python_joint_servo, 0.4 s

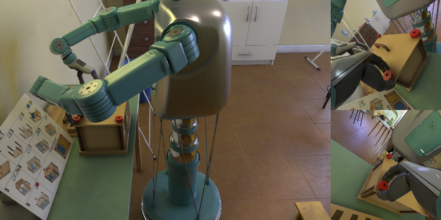R joints 80 17 -93 57 112 -99 -128, 452 -135 930, 0 1 -100, -98 21 1, 36, tips 16 22 124, 24 73 125, 7 74 125. L joints 75 37 -86 81 112 -68 -77, 451 135 930, 0 0 -100, 37 93 0, 36, tips 16 -22 124, 23 -73 125, 7 -74 124. Torso joints 369. Base. Camera 124 1048 1597, -3 -82 -57, -100 4 -1
right.servo_j([1.403, 0.298, -1.625, 0.999, 1.957, -1.732, -2.230])
right.gripper.move(0.036)
right.move_thumb(0.016, 0.022, 0.124)
right.move_index(0.024, 0.073, 0.125)
right.move_middle(0.007, 0.074, 0.125)
left.servo_j([1.308, 0.647, -1.507, 1.422, 1.957, -1.185, -1.345])
left.gripper.move(0.036)
left.move_thumb(0.016, -0.022, 0.124)
left.move_index(0.023, -0.073, 0.125)
left.move_middle(0.007, -0.074, 0.124)
torso.move(0.369)
base.move(0.000, 0.000, 0.000)

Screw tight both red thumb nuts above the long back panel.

right.servo_j([1.411, 0.257, -1.645, 0.964, 1.926, -1.779, -2.319])
right.move_thumb(0.016, 0.021, 0.124)
right.move_index(0.024, 0.071, 0.125)
right.move_middle(0.007, 0.072, 0.125)
left.servo_j([1.315, 0.686, -1.534, 1.480, 1.951, -1.093, -1.251])
left.move_thumb(0.015, -0.021, 0.124)
left.move_index(0.024, -0.073, 0.125)
left.move_middle(0.007, -0.073, 0.125)
